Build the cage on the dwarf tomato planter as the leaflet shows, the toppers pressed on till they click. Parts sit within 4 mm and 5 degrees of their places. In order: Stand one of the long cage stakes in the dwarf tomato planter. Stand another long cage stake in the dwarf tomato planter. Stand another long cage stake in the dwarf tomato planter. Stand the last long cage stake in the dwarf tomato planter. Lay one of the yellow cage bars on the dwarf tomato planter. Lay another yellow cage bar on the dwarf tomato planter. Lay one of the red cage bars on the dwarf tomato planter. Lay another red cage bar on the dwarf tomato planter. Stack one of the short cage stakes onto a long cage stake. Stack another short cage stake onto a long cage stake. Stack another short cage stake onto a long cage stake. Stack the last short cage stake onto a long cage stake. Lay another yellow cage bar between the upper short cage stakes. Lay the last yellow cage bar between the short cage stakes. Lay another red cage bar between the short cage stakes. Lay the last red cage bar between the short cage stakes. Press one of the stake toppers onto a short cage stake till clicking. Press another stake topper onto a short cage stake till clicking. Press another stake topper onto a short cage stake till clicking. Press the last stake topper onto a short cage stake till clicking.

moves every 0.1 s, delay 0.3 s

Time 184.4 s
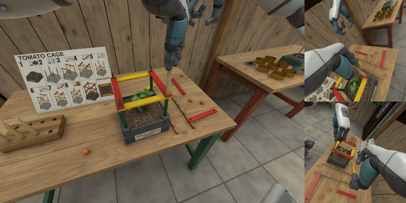C544 R549528386499600500402499479024t524528633i525589635m509555592e638539334 L517541336500600501466501406006t521457653i534431655m509430655e398505278 E468543

Lt500509500i500488500m500488500
Lt501510500i500488500m500489500
Lt501508500i500492500m500492500
Lt500504500
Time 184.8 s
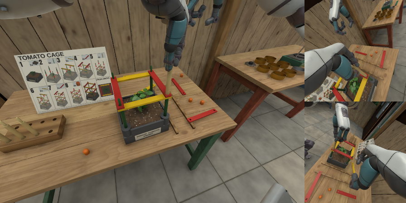C544 R549528386499600500402499479024t524528633i525589635m509555592e638539334 L517541336500600501466501406011t521459653i534428655m509427655e398505278 E468543

hold
L500499500
L500489500
L500476500e503485496
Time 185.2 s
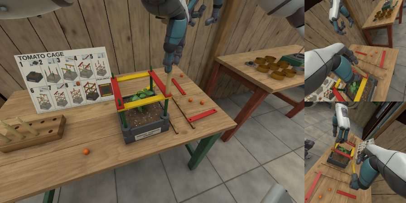C544 R549528386499600500402499479024t524528633i525589635m509555592e638539334 L517541336500600501466501406036t521470653i534414655m509414655e398505278 E468543

L496462500e502479492
L491453499e500479490
L474467497499499500500e487490484
L456489496499498500500e470505476
